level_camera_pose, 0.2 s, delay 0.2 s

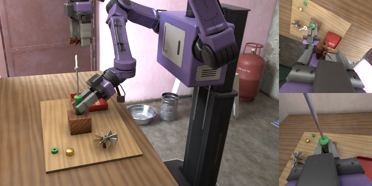R -179 424 808, -69 50 -53, -61 0 79, 21. L -185 226 907, 0 100 0, -55 0 83, 77. Base. Camera 521, 2 41 91, 100 -5 0
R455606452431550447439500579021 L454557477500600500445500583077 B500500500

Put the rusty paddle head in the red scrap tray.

R455606452431550447439500579000 L453565490500600500434500575072
